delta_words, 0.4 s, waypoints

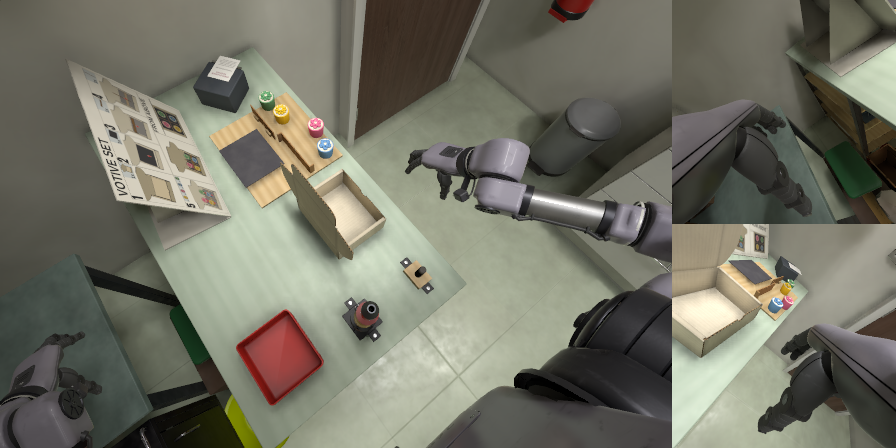R 226 702 387, 1 100 0, -68 0 74, 92, tips 15 -7 124, 25 99 126, 5 101 125, -11 40 66, -27 37 60. L -504 701 -28, 0 100 0, 60 0 -80, 96, tips 15 12 123, 26 -105 124, 5 -106 125, -16 -106 122, -40 -102 103. Base. Camera 820, 0 93 36, 100 0 0

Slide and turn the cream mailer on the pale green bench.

R left 60 down 5 near 13 tipnear 1 ccw 24 tipright 1 close 32t500517500i498483500m500482500r500500500l500500500 L left 1 B500500500
